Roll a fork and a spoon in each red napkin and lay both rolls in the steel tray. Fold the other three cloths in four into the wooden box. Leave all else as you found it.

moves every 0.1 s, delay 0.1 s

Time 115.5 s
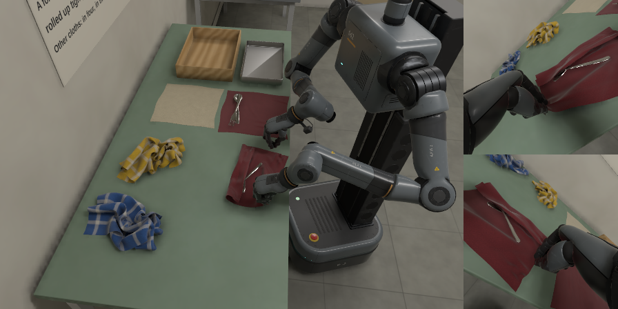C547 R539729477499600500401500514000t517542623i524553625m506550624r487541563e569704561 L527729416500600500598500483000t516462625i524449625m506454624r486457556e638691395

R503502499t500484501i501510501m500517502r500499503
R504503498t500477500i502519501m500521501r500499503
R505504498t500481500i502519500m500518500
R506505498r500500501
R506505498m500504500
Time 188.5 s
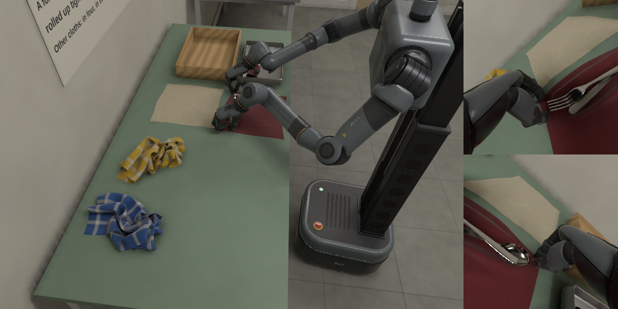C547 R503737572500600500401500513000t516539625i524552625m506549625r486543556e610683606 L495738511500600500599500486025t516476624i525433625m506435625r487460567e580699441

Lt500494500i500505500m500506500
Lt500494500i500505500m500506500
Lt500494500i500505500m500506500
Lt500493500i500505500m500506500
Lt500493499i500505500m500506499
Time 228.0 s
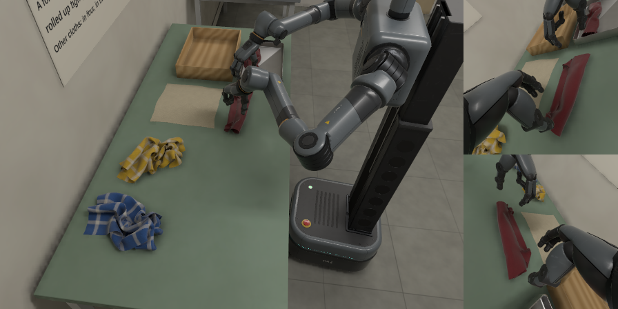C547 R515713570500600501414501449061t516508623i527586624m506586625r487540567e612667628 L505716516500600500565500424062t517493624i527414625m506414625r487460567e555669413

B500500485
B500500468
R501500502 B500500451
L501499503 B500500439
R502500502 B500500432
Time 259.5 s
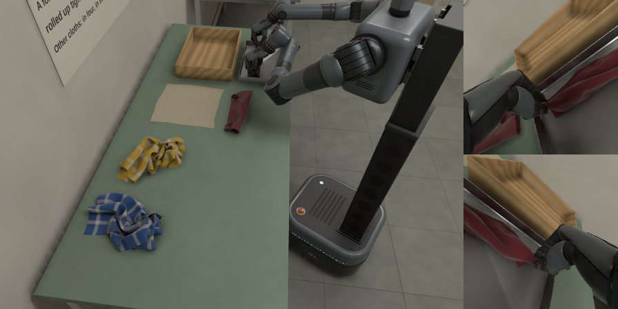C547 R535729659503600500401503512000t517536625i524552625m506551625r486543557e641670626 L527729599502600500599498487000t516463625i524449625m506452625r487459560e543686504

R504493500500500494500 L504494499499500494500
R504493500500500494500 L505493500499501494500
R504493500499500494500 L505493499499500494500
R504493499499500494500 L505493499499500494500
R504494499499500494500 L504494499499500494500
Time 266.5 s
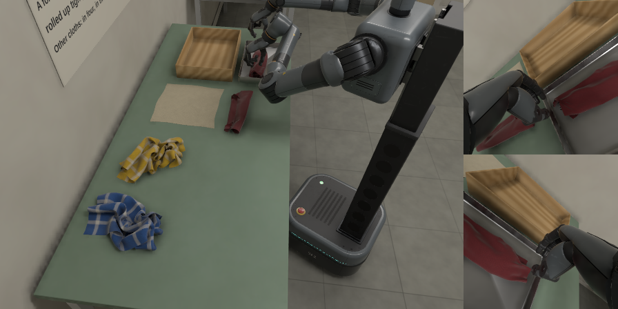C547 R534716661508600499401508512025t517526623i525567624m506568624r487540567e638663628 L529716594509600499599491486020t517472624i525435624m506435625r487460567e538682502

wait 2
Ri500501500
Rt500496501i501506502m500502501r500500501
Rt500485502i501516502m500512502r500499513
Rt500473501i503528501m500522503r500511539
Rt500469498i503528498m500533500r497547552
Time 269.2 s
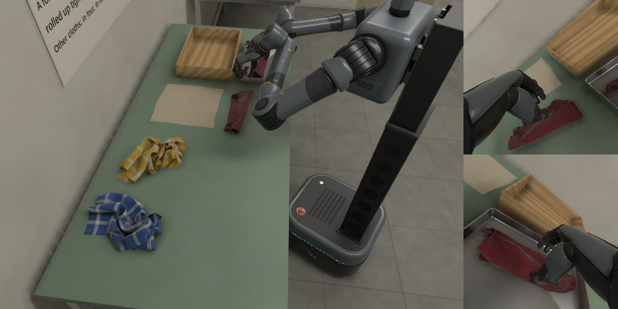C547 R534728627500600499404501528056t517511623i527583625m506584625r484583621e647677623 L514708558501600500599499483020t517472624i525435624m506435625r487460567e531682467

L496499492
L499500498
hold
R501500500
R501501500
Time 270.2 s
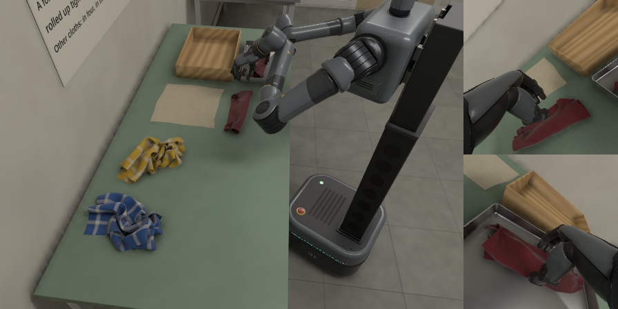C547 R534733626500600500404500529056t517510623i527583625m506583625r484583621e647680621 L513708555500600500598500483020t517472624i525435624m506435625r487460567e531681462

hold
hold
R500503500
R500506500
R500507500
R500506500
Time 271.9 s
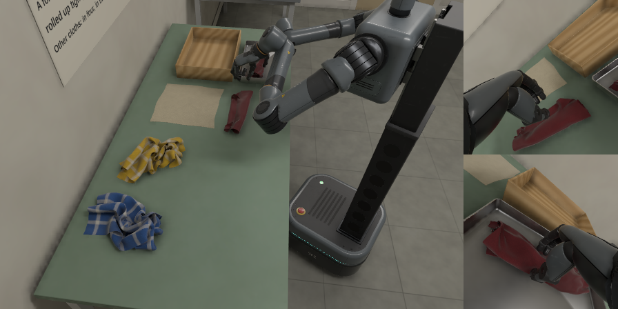C547 R533737626500600501404500529039t517518624i526572625m506573624r485573621e647681620 L513708555500600500598500483020t517472624i525435624m506435625r487460567e531681462

Rt500505500i500495500m500496501r500495500
Rt500505500i500495500m500496500r500495500
Rt500505500i500495500m500495500r500495500
Rt500505500i500495500m500495500r500495500
Rt500506500i500495500m500496500r500495500
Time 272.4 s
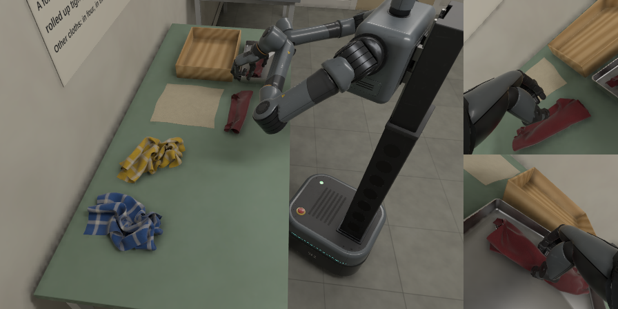C547 R533737626500600501404500529027t516522624i525565625m506567624r486566621e647681620 L513708555500600500598500483020t517472624i525435624m506435625r487460567e531681462

Rt500506500i500495500m500496500r500495500
Rt500506500i500495500m500496501r500495500
Rt500507500i500495500m500496501r500495500
Rt501508499i499494500m500495500r500495500
Rt501508500i499494500m500494500r500494500
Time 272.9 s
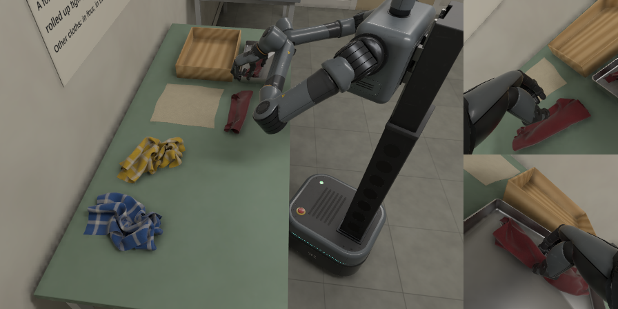C547 R533736626500600501404500529013t516529624i524558625m506559625r486558621e646681620 L513708555500600500598500483020t517472624i525435624m506435625r487460567e531681462

Rt501506499i499492499m500494499r501494500
Rt500504499i500497499m500494500r501494499
Rm500494499r501493499
Rm500494499
Rt501508498i500496498m500498499
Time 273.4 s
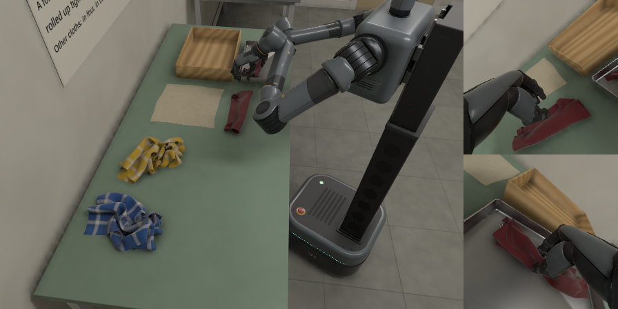C547 R533736626500600501404500529010t516528625i524556626m506553625r487551621e646681620 L513708555500600500598500483020t517472624i525435624m506435625r487460567e531681462

Rt501512497i499493498m500498499
Rt501516496i499492497m500497498
Rt501518496i499490497
hold
Ri499491497
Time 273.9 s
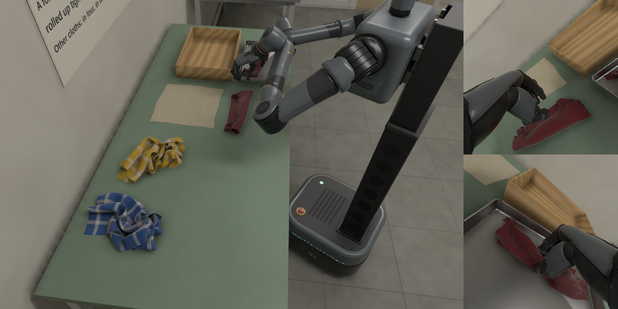C547 R533736626500600501404500529009t516528625i524555625m506553625r487548621e646681620 L513708555500600500598500483020t517472624i525435624m506435625r487460567e531681462

Ri499490497m500496498
hold
Rm500496499
Rt502516496
Rt502517495i499490496m500495498
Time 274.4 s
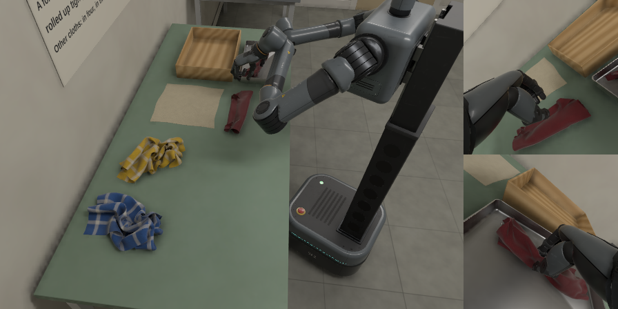C547 R533736626500600501404500529006t516531625i524554626m506552625r487548621e646681620 L513708555500600500598500483020t517472624i525435624m506435625r487460567e531681462

R501500500t502519495i499489496
R501498500m500494497
R500494501
R500491501i499488496
R500489500t502518494
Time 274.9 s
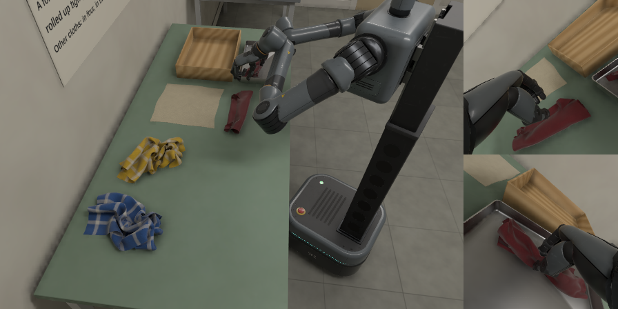C547 R534734626500600501404500529003t516533624i524553626m506552625r487548621e647680621 L513708555500600500598500483020t517472624i525435624m506435625r487460567e531681462

R500488499
R500486499
R500483499500499500500
R499478498499497500500e501488508
R499475497500495500500
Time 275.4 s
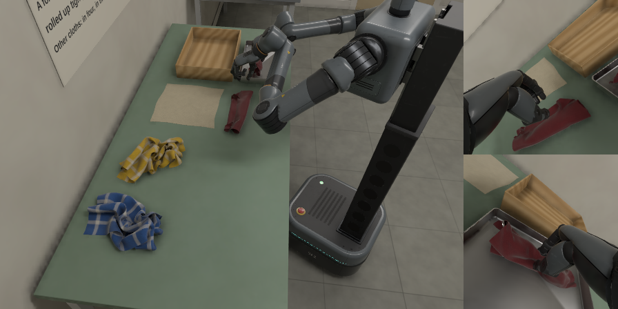C547 R534727625500600500404500528002t516533624i524552626m506552625r487548621e647677623 L513708555500600500598500483020t517472624i525435624m506435625r487460567e531681462

R500473496500495500500
R500474497500495500500
R500478497500496500500
R500484498500497500500
R500491499
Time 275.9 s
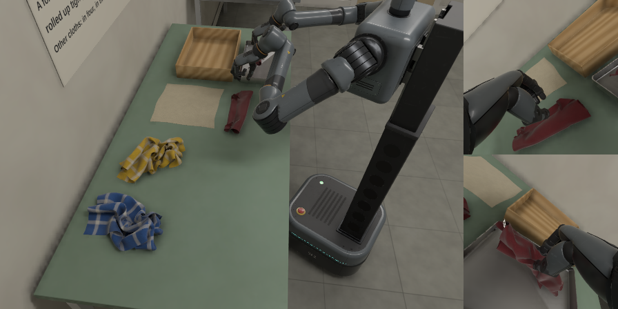C547 R533714624500600500402500520002t517534624i524552626m506552625r487548621e647672626 L513708555500600500598500483020t517472624i525435624m506435625r487460567e531681462

hold
hold
R500500500
hold
hold
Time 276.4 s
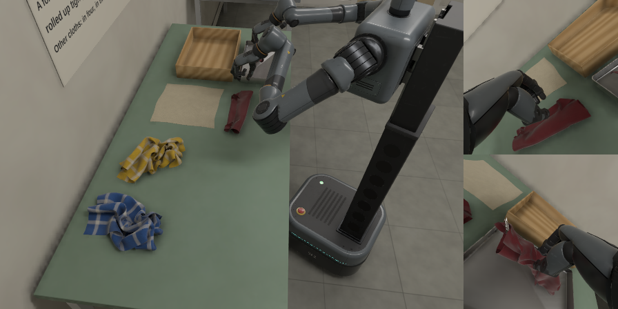C547 R533713624500600500402500519002t517534624i524552625m506552625r487548621e647671626 L513708555500600500598500483020t517472624i525435624m506435625r487460567e531681462

hold
R501499494500501500500 L500500494
R501499487500503500500 L498500488500502500500
R502498478500505500500 L496500480500503500500
R503497473500506500500 L496499474500504500500
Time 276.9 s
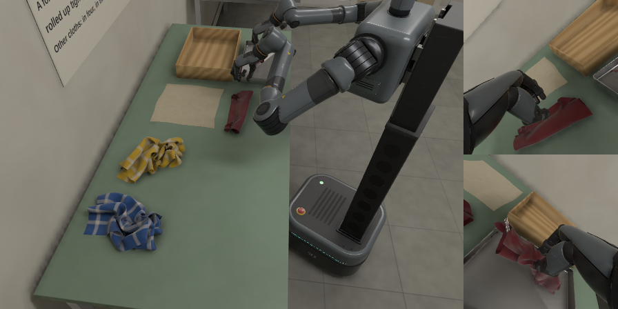C547 R534713620500600500402500522002t517534624i524552625m506552625r487548621e647673625 L512708552500600500598500481020t517472624i525435624m506435625r487460567e532681456

R503497471500506500500 L496500472500504500500
R503497471500506500500 L496500473500504500500e505486466
R503498471500506500500 L495500474500504500500
R503498471500506500500 L495500473500504500500
R502498470500506499500 L496500473499505500500
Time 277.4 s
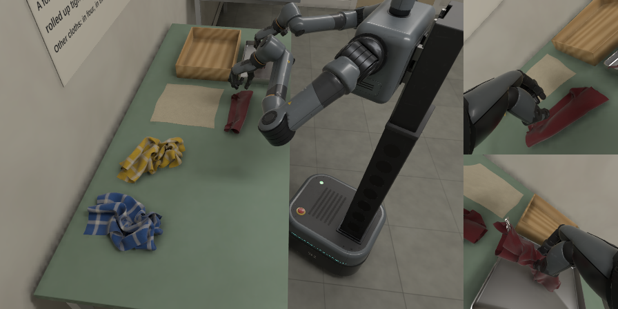C547 R535712604500600500406500533001t517534624i524552625m506552625r487548621e644678622 L510708537500600501596500473020t517472624i525435624m506435625r487460567e535674438

R502497470500507499500 L496500473499505500500
R502497471500507500500 L496500473500504500500
R503498471500506500500 L496500473500504500500
R504498471500506500500 L495499473500504500500
R503497471500506500500e485506491 L496500473500504500500e515469472
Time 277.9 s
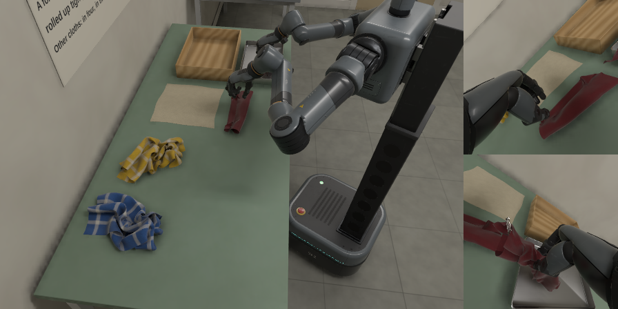C547 R537711590500600500410500543001t516534624i524552625m506552625r487548621e639682618 L508708524500600500594500466020t517472624i525435624m506435625r487460567e541665424

R503497471500506500500e484505490 L496500474500504500500
R502498472500506500500e484506488 L496500475500504500500
R502498477500505499500 L497500480500504500500e519488483
R502499483500503499500 L498500485e516500489
R501499492 L498500492e509502494
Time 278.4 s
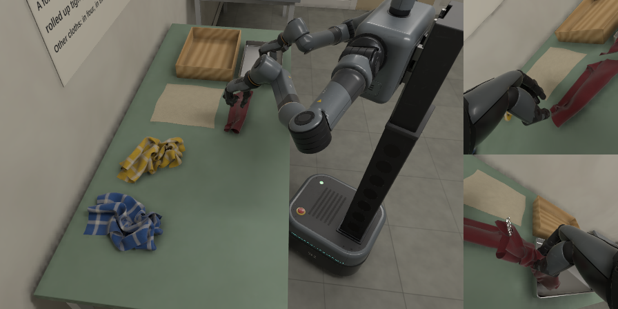C547 R538709575500600500415500553001t516534624i524552625m506552625r487548621e631686612 L506708510500600501591500459020t517472624i525435624m506435625r487460567e551651412

Le503502498
R500500501 L500500500
hold
R500500500500501500500 L500500500500501500500
hold
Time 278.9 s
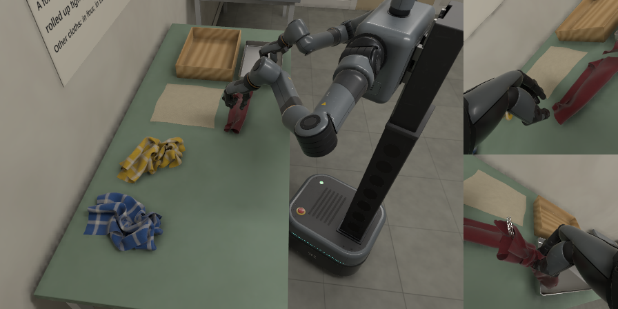C547 R538709573500600500416500554001t516534624i524552625m506552625r487548621e630686611 L505708508500600500591500458020t517472624i525435624m506435625r487460567e553652410

B500500501
B500500507
B501500516
B502500529
R500500498 L500500498e516544504 B502500539
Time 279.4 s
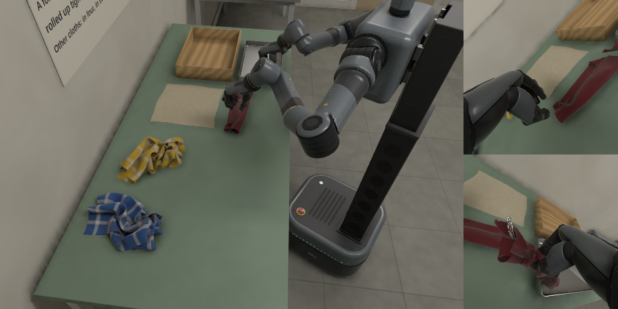C547 R536709571500600500415500552001t516534624i524552625m506552625r487548621e625686611 L505708505500600500592500460020t517472624i525435624m506435625r487460567e557652407

Rt502516495 Le516545505 B502500549
R500499498500499500500 L501500498500499500500e507520504 B503500557
Le502505501 B503500564
L500500500 B503500570
B504500574
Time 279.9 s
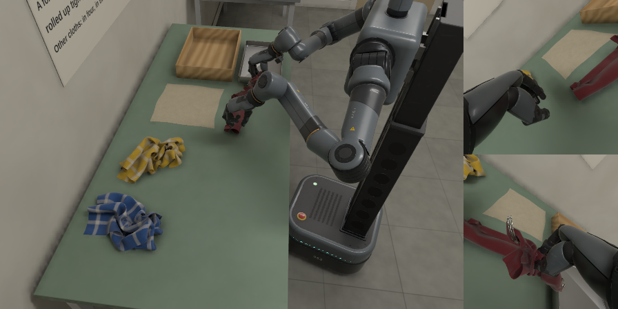C547 R525709551500600500406500535001t516534624i524552625m506552625r487548621e607686608 L506708481500600500598500478020t517472624i525435624m506435625r487460567e578665397

R500499499 Le501504501 B504500578
B504500580
B504500581
B504500579
B504500576
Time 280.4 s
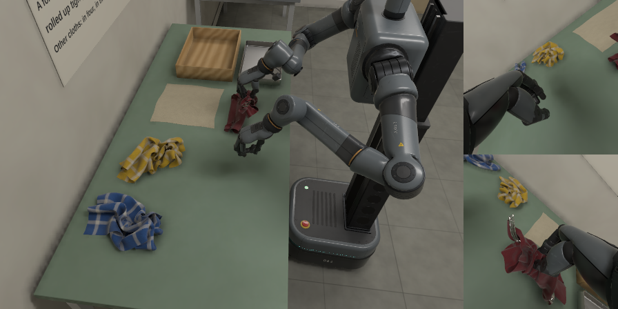C547 R514709514500600500400500504001t517535624i524552625m506552625r487548621e571686592 L519708442500600500600500510020t517472624i525435624m506435625r487460567e616666385

B504500571
B503500565
B503500557
B503500549
R500500501 Le499494498 B502500540
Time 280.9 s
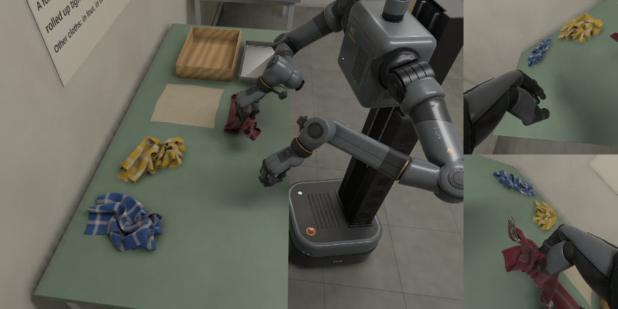C547 R514709487500600500402500481001t517535624i524552625m506552625r487548621e554686578 L535708417500600501595500532020t517472624i525435624m506435625r487460567e639666384

L499500501 B501500530
Le498493497 B501500518
B501500507
R499500502 L499500501e491455485
hold
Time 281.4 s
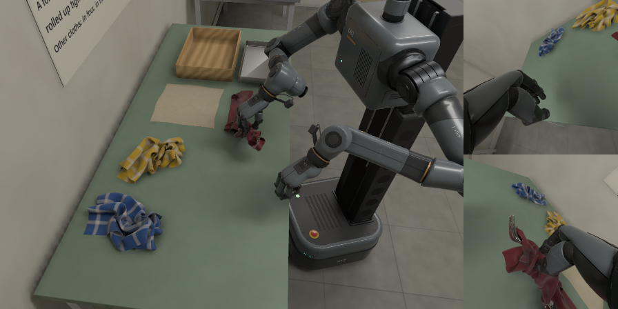C547 R516709475500600500404500472001t517535624i524552625m506552625r487548621e547686570 L543708408500600501591500541020t517472624i525435624m506435625r487460567e649656381

R500499501
R501499500 L501499501
hold
hold
hold
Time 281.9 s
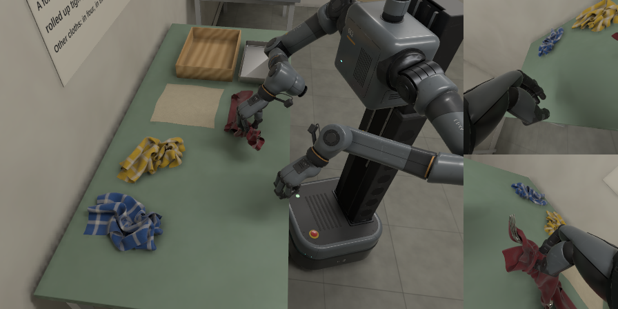C547 R516709476500600500404500472001t517535624i524552625m506552625r487548621e547686570 L543708408500600500591500541020t517472624i525435624m506435625r487460567e648652380

L499500500
R499500496500501500500 L495500496500501500500
R497499491500503500500 L490500492500502500500
R494499485500505500500 L484500486500504500500
R493500481500506500500 L479499483500505500500
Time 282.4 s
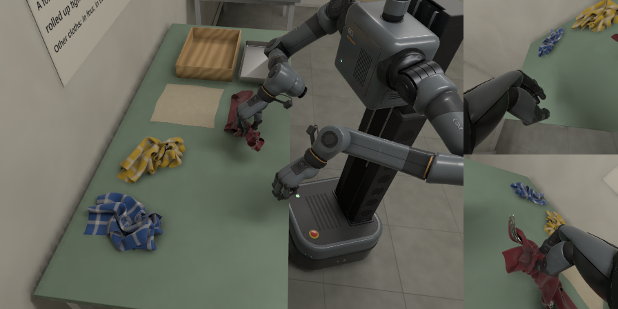C547 R515709473500600500403500475001t517535624i524552625m506552625r487548621e546686565 L540708406500600500592500539020t517472624i525435624m506435625r487460567e645652379

R492500480500506500500 L476499481500505500500
R492500480500506500500 L476499481500505501500
R493499480499506501500 L477499481500505501500
R493499480499506501500 L478500482500505500500
R493502481500506500500 L479500483499505500500
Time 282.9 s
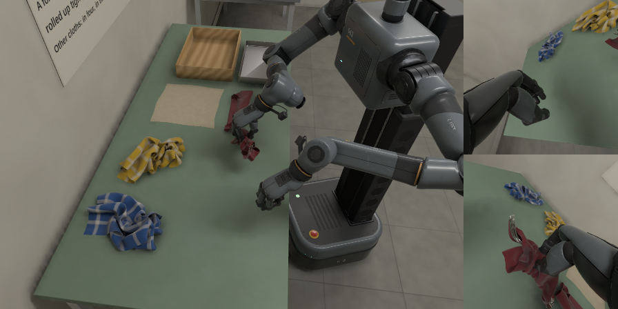C547 R510709462500600500401500486001t517535624i524552625m506552625r487548621e544685552 L527708396500600500595499530020t517472624i525435624m506435625r487460567e637652377

R493506483500505500500 L480500484499504501500
R493510485500505500500e499496484 L482500485500504501500
R494512486499505500500e496492487 L484500487500503501500
R494514487499504500500e494490489 L485500488500503500500
R493514487500504501500e497492487 L485501488500503500500
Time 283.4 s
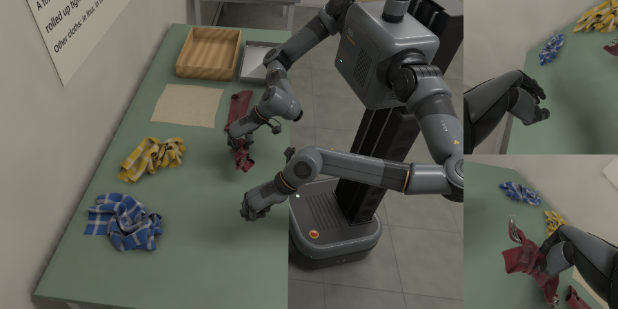C547 R507714453500600500400500496001t517535624i524552625m506552625r487548621e543682543 L517709387500600500597500523020t517472624i525435624m506435625r487460567e629655377

R493515487500504500500e501497485 L485501487500503500500
R494515487499504500500e503499484 L485501487500503501500
R494514488499504500500 L486501488500503501500
R495513489500504501500 L488500490499503500500
R497514491500503501500 L490500492500502500500
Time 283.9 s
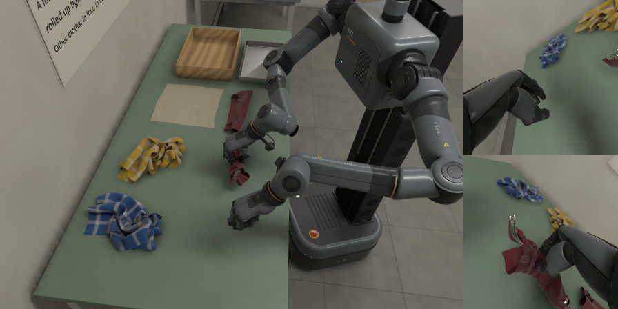C547 R503722447500600500400500503001t516535624i524552625m506552625r487548621e544681536 L510709381500600500599500517020t517472624i525435624m506435625r487460567e624657377

R498513493 L492501493500501501500
R498513494499501500500 L494502494500501500500
R498513494499501500500 L494501495500501500500
R498513495500501500500 L493501495500502500500
R498513495500501500500 L494501495
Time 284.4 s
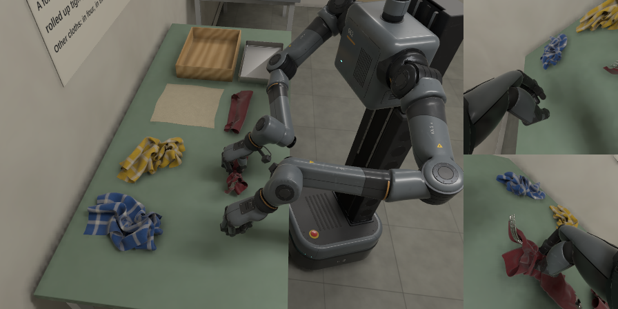C547 R501730443500600500400500507001t516535624i524552625m506552625r487548621e547681530 L505710377500600500599500514020t517472624i525435624m506435625r487460567e619659378

R499510495500501500500 L495500496
R499507497 L497500497
R500503498 L498500499
hold
L500500500
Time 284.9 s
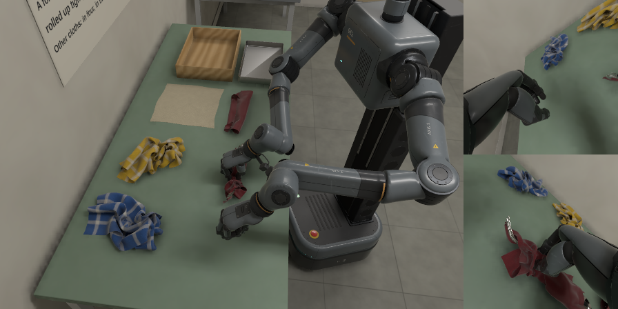C547 R501734441500600500400500508001t516535624i524552625m506552625r487548621e548681527 L503711376500600500599500513020t517472624i525435624m506435625r487460567e617659379

hold
hold
hold
R500500501
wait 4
R500503500
R500505500
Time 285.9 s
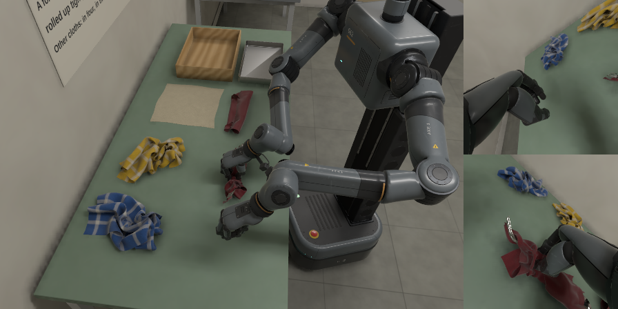C547 R501734441500600500400500508001t516535624i524552625m506552625r487548621e549681527 L503711375500600500599500513020t517472624i525435624m506435625r487460567e617659379

R501504500
hold
hold
R500500501
hold
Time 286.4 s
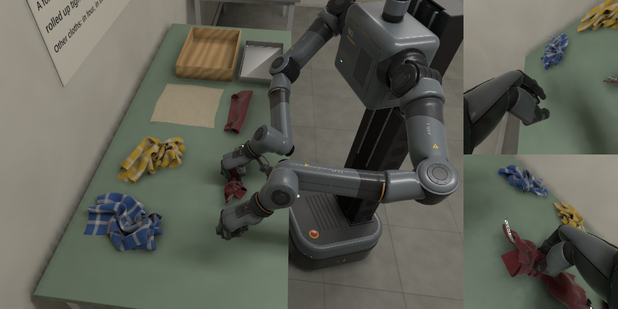C547 R501736441500600500400500508000t516535624i524552625m506552625r487548621e549681527 L503711375500600500599500513020t517472624i525435624m506435625r487460567e617659379

Rt502515496i499491497m500495498r500501500
Rt501506497i500500499m500503499r499508501
Rt500493499i501513500m500515500r498520502
Rt500486500i502520500m500519501r498520500
R500500500t500484501i502519499m500516500r499513499
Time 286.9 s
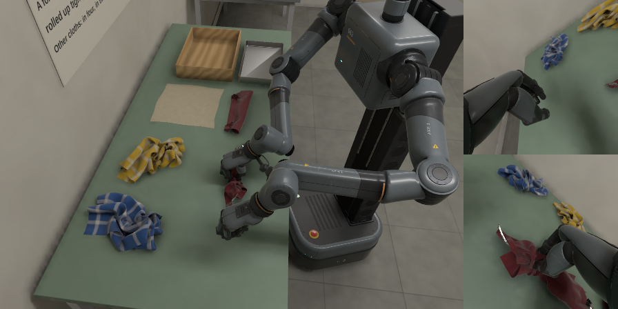C547 R501736441500600500400500508004t517535623i524554626m506557625r487557622e549681527 L503711375500600500599500513020t517472624i525435624m506435625r487460567e617659379

Rt500488501i501511499r499508498
Rt500493500
hold
hold
hold
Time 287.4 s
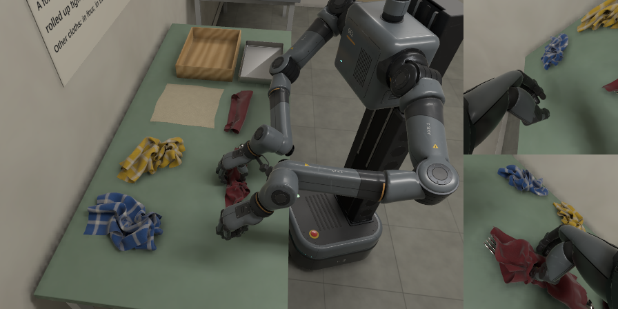C547 R501736441500600500400500508038t517518624i526573625m506573625r485573621e549681527 L503711375500600500599500513020t517472624i525435624m506435625r487460567e617659379

Rt501500500
Rt501501500
hold
Rt500502500
hold
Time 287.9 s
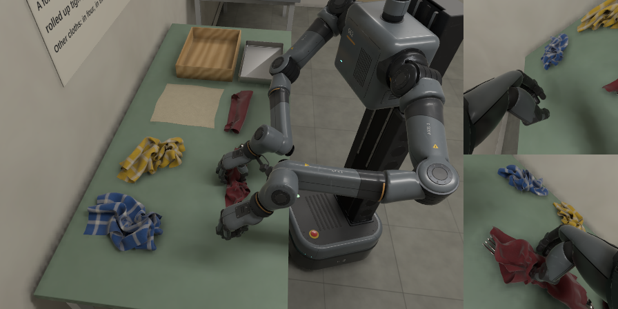C547 R501736441500600500400500508038t517518623i526573625m506573625r485573621e549681527 L503711375500600500599500513020t517472624i525435624m506435625r487460567e617659379

R500498500t500502500 L500500502500501500500
R500492501 L499502508500502500500
R500484503 L498503515500503500500
R500476506e492495507 L497505522499504500500
R501474510e491495511 L496505525499505500500
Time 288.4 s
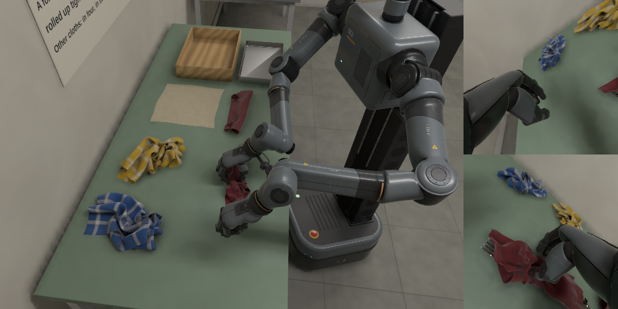C547 R501731442500600500400500508036t517520623i526573625m506573625r485573621e547680529 L502712380500600500600500510020t517472624i525435624m506435625r487460567e616661379

R502478517e492500518 L497505522500504500500
R502484524e493504524 L498504518
R502489529 L498503515500502500500
R503491532 L498502514
R503491533 L499502514500502500500
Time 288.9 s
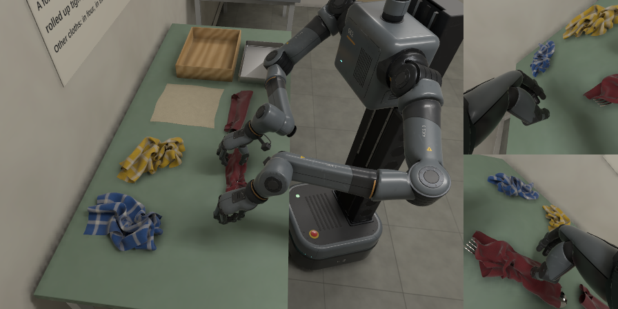C547 R502722452500600500400500508036t517521623i526573625m506573625r485573621e544682539 L501714389500600500600500504020t517472624i525435624m506435625r487460567e615663380

R503491532 L499502513
R503491532 L499502513500502501500
R502492530e500501528 L499502512
R502494524e499499522 L499502510500501500500
R501496516 L499501507
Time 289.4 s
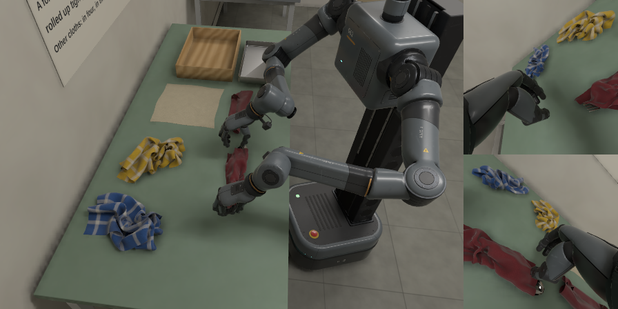C547 R503716470500600500400500508036t517521623i526573625m506573625r485573621e544684558 L500715397500600499600500501020t517472624i525435624m506435625r487460567e613665381

R501498508
hold
hold
hold
hold
